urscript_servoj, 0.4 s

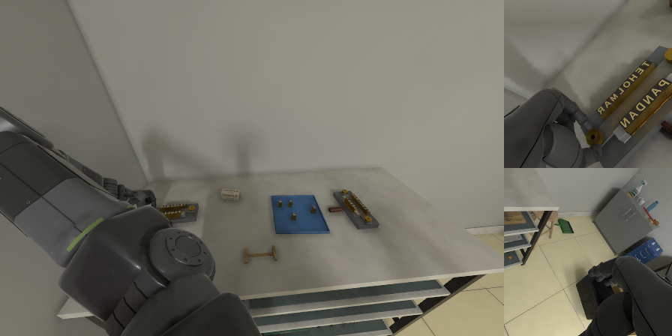R joints 18 79 29 128 -93 103 -147, 318 -387 312, 1 0 -100, 100 0 1, 96, tips 15 -12 123, 21 106 124, 4 106 125, -13 107 122, -28 104 102. L joints 46 132 -119 93 -132 -16 -110, -28 730 48, 0 0 -100, -65 -76 0, 11, tips 16 -29 124, 15 -65 125, 7 -45 63, -10 -43 56, -22 -42 51. Torso joints 314. Base. Head 56 32. Camera 51 75 576, 47 70 -54, 82 -57 -2
servoj([0.3196, 1.3704, 0.5078, 2.2340, -1.6311, 1.7987, -2.5721]) # right
rq_move(0) # right
set_thumb([0.015, -0.012, 0.123]) # right
set_index([0.021, 0.106, 0.124]) # right
set_middle([0.004, 0.106, 0.125]) # right
set_ring([-0.013, 0.107, 0.122]) # right
set_little([-0.028, 0.104, 0.102]) # right
servoj([0.8076, 2.3065, -2.0815, 1.6151, -2.2965, -0.2782, -1.9145]) # left
rq_move(227) # left
set_thumb([0.016, -0.029, 0.124]) # left
set_index([0.015, -0.065, 0.125]) # left
set_middle([0.007, -0.045, 0.063]) # left
set_ring([-0.010, -0.043, 0.056]) # left
set_little([-0.022, -0.042, 0.051]) # left
set_torso([0.314])
set_base([0.000, 0.000, 0.0000])
set_head([0.9687, 0.5613])

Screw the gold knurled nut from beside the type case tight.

servoj([0.3180, 1.3671, 0.5089, 2.2356, -1.6335, 1.8005, -2.5726]) # right
servoj([1.0221, 2.4164, -1.9776, 1.7754, -2.2198, 0.2816, -1.7782]) # left
rq_move(213) # left
set_thumb([0.016, -0.026, 0.124]) # left
set_index([0.015, -0.068, 0.125]) # left
set_middle([0.007, -0.044, 0.066]) # left
set_ring([-0.010, -0.043, 0.058]) # left
set_little([-0.021, -0.042, 0.051]) # left
set_base([0.000, 0.000, -0.0001])
